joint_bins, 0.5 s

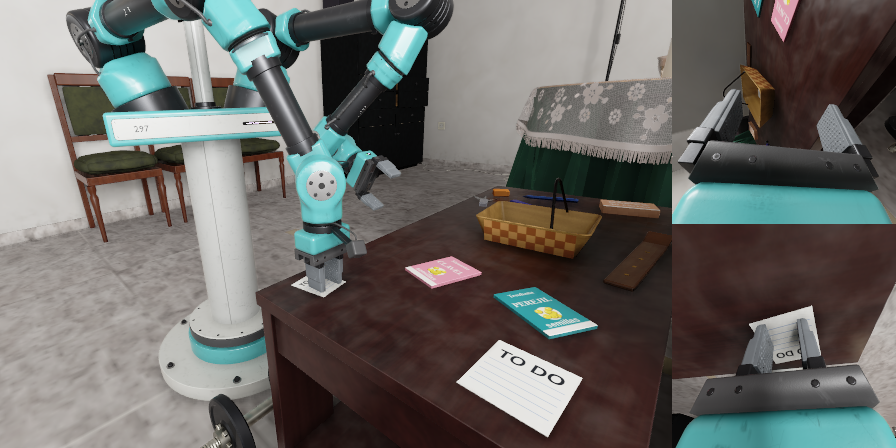R joints -26 92 81 -50 24 51, 586 139 512, 0 0 -100, 39 -92 0, 32. L joints 28 74 139 3 -101 72, 396 374 617, 80 33 -51, -47 -19 -86, 94. Camera 1142 -54 822, -88 35 -32, 38 92 -4

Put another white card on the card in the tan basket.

130 123 147 98 119 159 88 128 128 128 128 128 128 255
